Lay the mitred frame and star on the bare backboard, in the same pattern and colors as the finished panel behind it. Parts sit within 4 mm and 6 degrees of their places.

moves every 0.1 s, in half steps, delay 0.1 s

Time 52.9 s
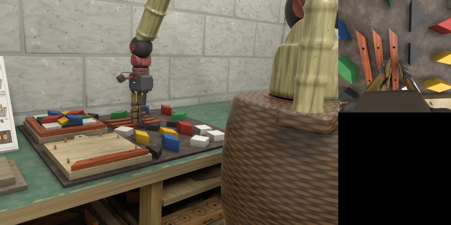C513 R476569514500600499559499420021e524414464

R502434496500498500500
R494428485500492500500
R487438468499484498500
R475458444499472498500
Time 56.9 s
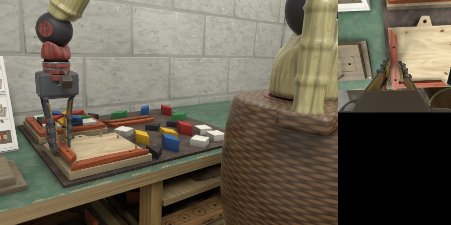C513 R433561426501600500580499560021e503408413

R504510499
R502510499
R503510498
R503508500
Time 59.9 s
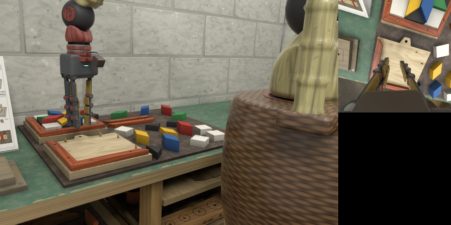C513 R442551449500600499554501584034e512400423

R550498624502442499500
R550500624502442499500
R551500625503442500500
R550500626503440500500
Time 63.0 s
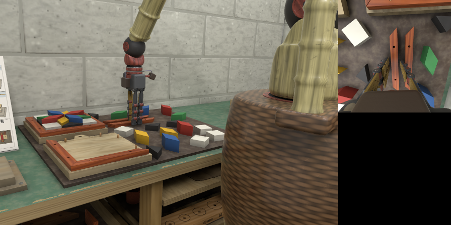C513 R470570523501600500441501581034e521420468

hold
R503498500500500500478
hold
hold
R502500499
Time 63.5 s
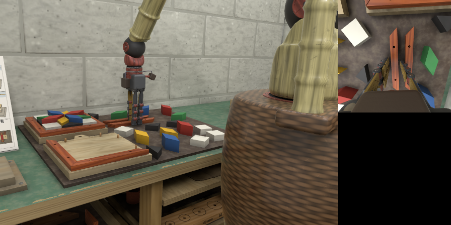C513 R470570523501600500441501581034e521420468

hold
hold
hold
hold
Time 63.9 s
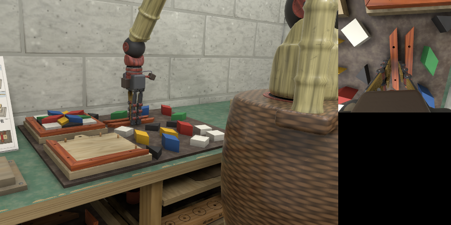C513 R470571523501600500441501581021e521420468

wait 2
R502486499
R502470499
R502448499
R504436495
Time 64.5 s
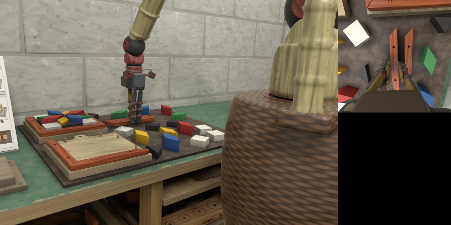C513 R469568523501600500441501581021e522418467

R496430483
R486436466
R472456439
R460478415
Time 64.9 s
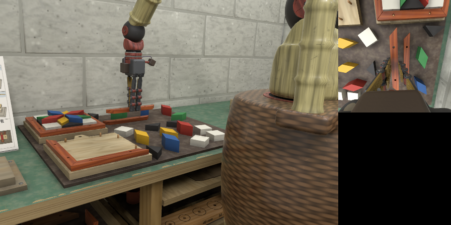C513 R468555520501600500441500581021e524409461

R453494398
R450498394
R450498394
R451498392
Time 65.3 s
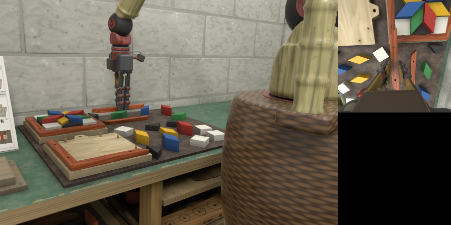C513 R459552501501600500441501581021e520405451

R451498392
R451500392
R451500395
R454502400
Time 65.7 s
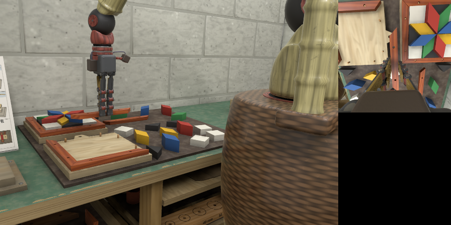C513 R448552479501600500441500581021e515403439

R464510418
R475518440
R486528466
R495532486
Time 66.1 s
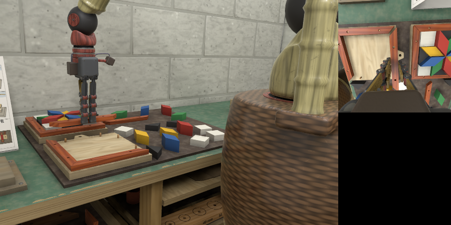C513 R439554461502600500441501581021e509405431

R502528496
R504518499501500502500
R504508499
hold
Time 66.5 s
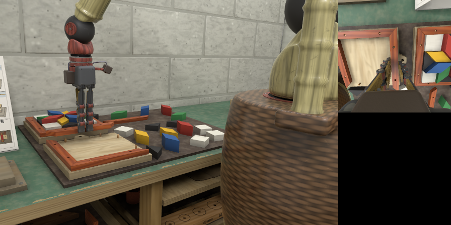C513 R439560460501600500441501581021e507408431

hold
R503500500
hold
hold
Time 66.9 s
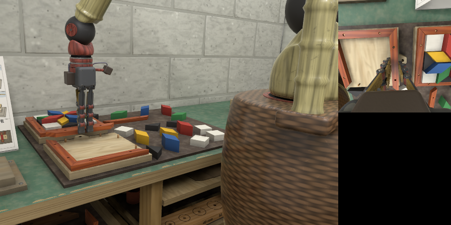C513 R439560459501600500441500580021e507408431

hold
hold
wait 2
R502502499
R502504499
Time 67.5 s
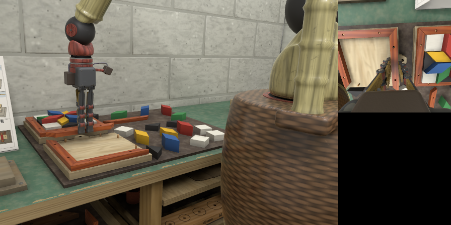C513 R439560460501600500441500581021e507408431

R502508499
R503508498
R503508498
R504508499
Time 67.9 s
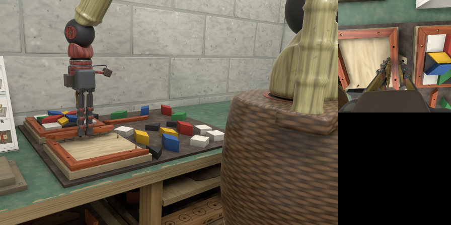C513 R438562459501600500441500581021e506410431

R504508499
R504510499
R502510499
R502510499
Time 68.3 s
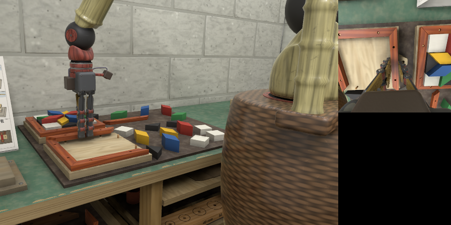C513 R439564459501600500441500581021e505411431

R504508499
R504506499
hold
hold
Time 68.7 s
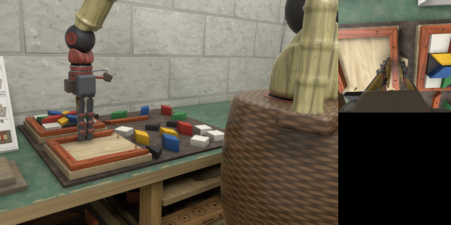C513 R439565459501600500441500581021e504412431

hold
R502498499500500500510
R502498499500500500508
hold
R504500499
R504500499
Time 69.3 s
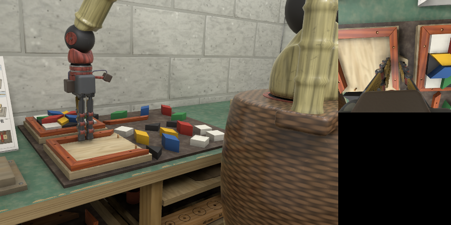C513 R438565459501600500441500580029e504412431

hold
hold
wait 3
R503486500
R503472500500500500505
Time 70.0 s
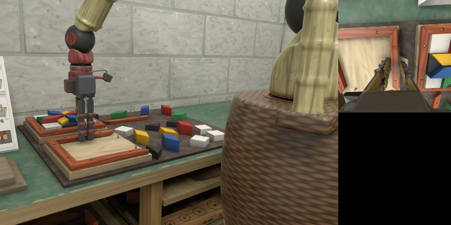C513 R439565459501600500441500580029e504412432

R505452507
R510442515
R517440542
R527454569
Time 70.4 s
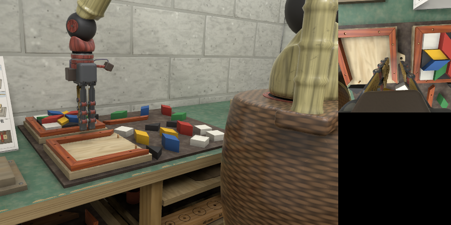C513 R439556462501600500441500581034e508407431

R536474600
R541492618
R547500626
R545500627
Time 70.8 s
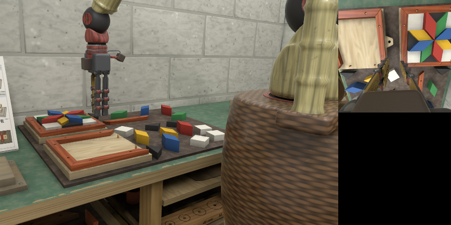C513 R446551482501600499441501580034e514404440

R545498627
R547498626
R547502626
R544506623
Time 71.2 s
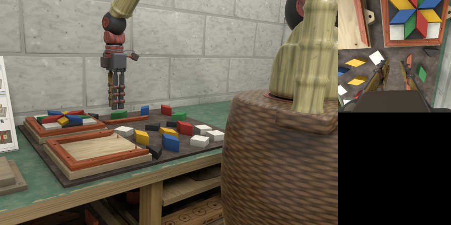C513 R455551509501600499441501580034e518408453

R540520606
R534532586
R521542554
R510542528
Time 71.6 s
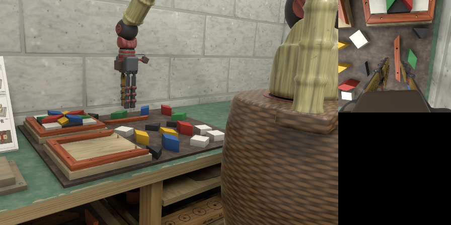C513 R463556530501600499441501580034e521415466

R505536507
R502524499
R502512496
hold
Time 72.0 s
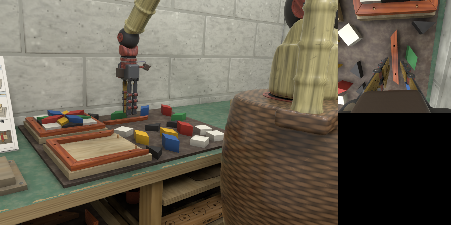C513 R463562532501600500441501580034e520420469

hold
hold
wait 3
R503506500
R503514500
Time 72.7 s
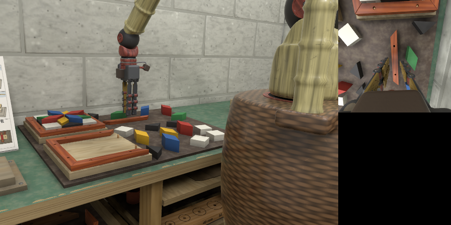C513 R463563532501600500441501580034e520420469

R502524499
R502528499
R502526499
R503520500
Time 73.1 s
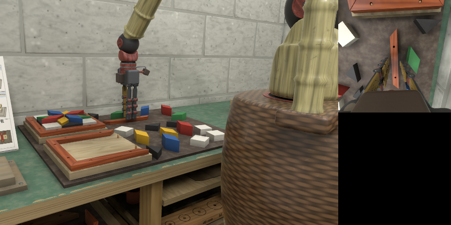C513 R463568532501600500441501580034e519423471

R503512498
R503508498
hold
hold
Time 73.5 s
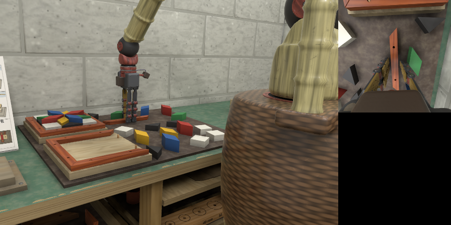C513 R463570532501600500441501580034e518425471

R503498500501500502478
hold
hold
R503500498
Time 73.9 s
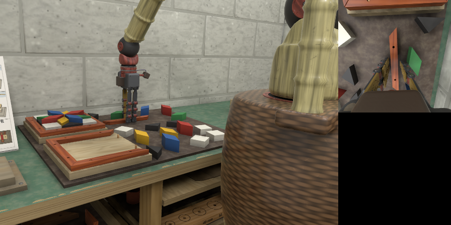C513 R463570532500600501441500581034e518425471

hold
hold
hold
hold
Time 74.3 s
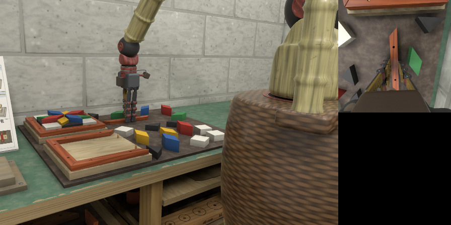C513 R463570532501600500441500581021e518425471

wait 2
R502486499
R502470499
R502448499
R504434495
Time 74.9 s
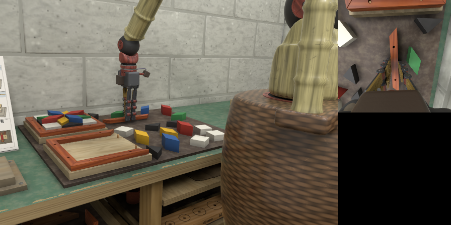C513 R463568532500600501441500581021e519423471

R505428482500510500500
R506436464499520498500
R510456437497536500500
R511476414497550500500
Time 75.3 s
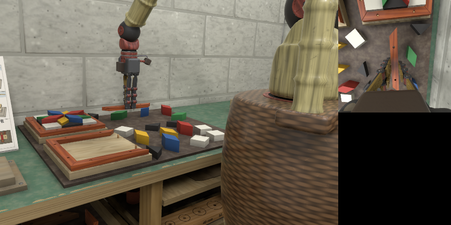C513 R464555528500600501446500584021e522414465

R514492398500558500500
R514498390500562500500
R517500388497564500500
R517500388497566500500
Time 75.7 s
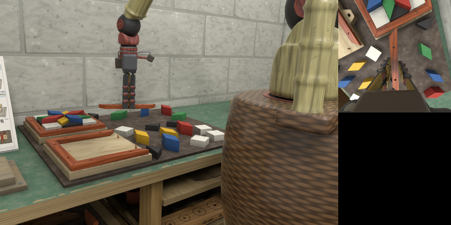C513 R466552509500600501483499598021e524404454

R515500389497566500500
R515500389497566500500
R515500389498566501500
R518500390498564501500
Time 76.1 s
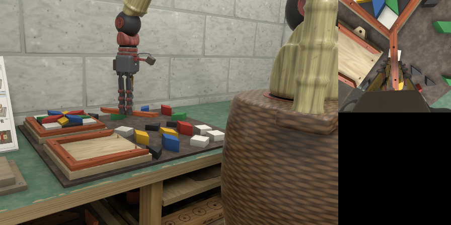C513 R468552486501600500529500596021e526398443

R516498391497564500500
R515500396497560500500
R514510415499550498500
R510518437500538500500
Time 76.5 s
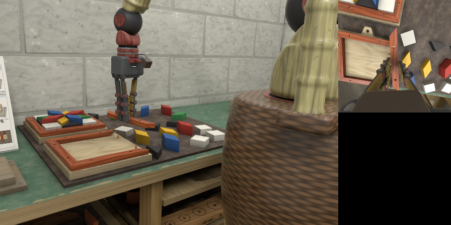C513 R471552463501600500568500574021e527394432

R506528464498524501500
R504532485
R505528497
R503518500500500500500
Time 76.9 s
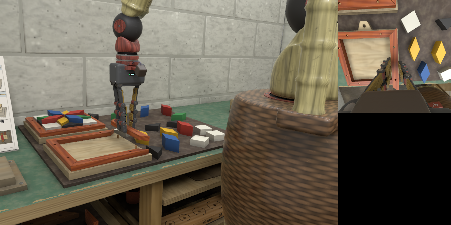C513 R472557454501600499580500560021e524395429

R503510498
hold
hold
hold
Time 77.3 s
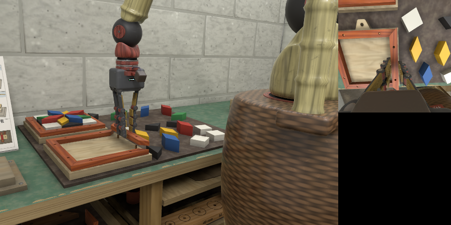C513 R472560454501600499580500559021e523397429

hold
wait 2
R504500499
R504502499
R504506499
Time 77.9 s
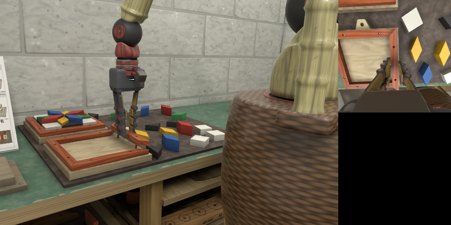C513 R472560454501600499580500560021e523397429

R503508498
R502510499
R502510499
R502510499
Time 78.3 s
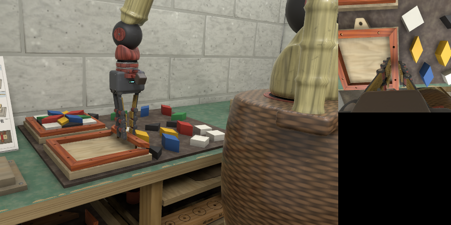C513 R472562454501600499580499560021e522398430

R502508499
R502508499
R504510499
R504510499
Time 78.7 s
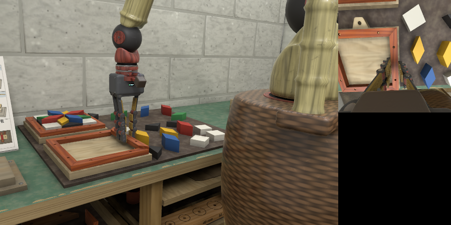C513 R472564454501600499580500559021e521400430

R504510499
hold
hold
R502500499
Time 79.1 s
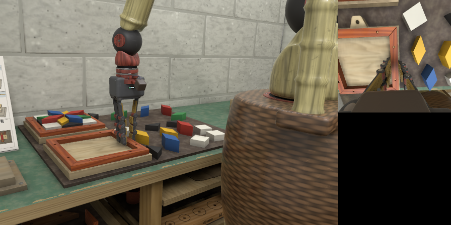C513 R472565454501600499580500559021e520401431

hold
hold
R503500500500500500510
R504500499500500500508
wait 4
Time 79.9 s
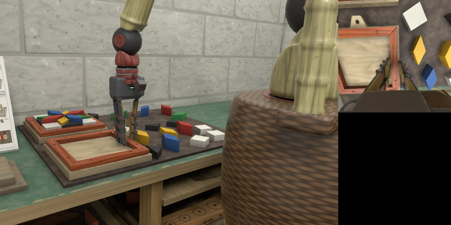C513 R472565454501600499580499560027e519401431

hold
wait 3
R502488499
R503476500500500500532
R507462503
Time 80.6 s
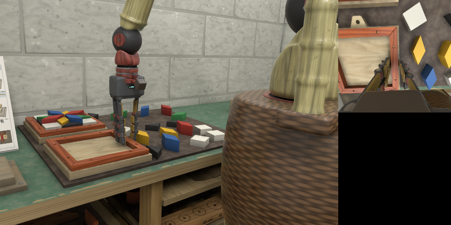C513 R472564454501600499580500560029e520401431

R519458506500502500500
R539464517
R563478527500504500500
R586492540500506500500
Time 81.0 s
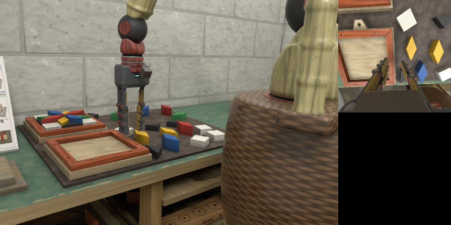C513 R477557457501600499581500559042e526395430

R602498548500508500500
R612500551500508500500
R612500551502506499500
R613500550502506499500
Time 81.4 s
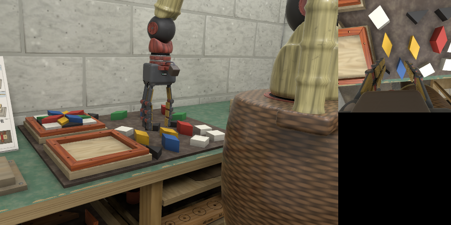C513 R498556466500600499584501554061e537391435

R612500551502506499500
R613500553500508497500
R613502553500508497500
R613502553502506499500
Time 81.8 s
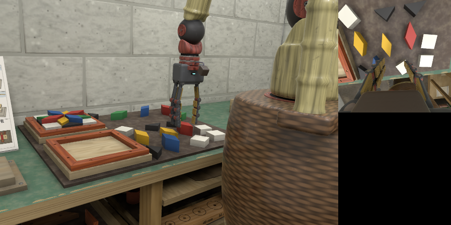C513 R520556477500600499586501550061e549389441

R610502552502506499500
R597504544500506497500
R580508534500506497500
R552514522
